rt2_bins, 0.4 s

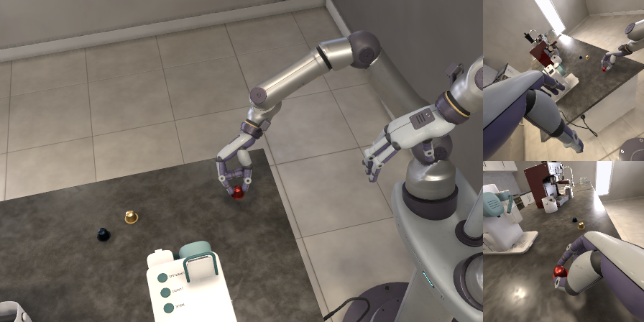R 590 -240 76, 7 70 -71, 99 -14 -4, 5, tips 16 30 136, 24 68 138, 5 35 95, -11 30 85. L 316 54 421, 0 0 -100, -99 13 0, 106, tips 17 12 136, 28 -115 137, 5 -116 138, -18 -116 134. Camera 791 680 1291, -15 -63 -76, -96 28 -4

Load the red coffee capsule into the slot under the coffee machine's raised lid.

0 141 163 179 131 123 118 247 128 128 128 128 128 128 128 128 128 128 128 128 128 128 128 128 128 128 0 128 128 128 128 128 128 128 128 128 128 128 128
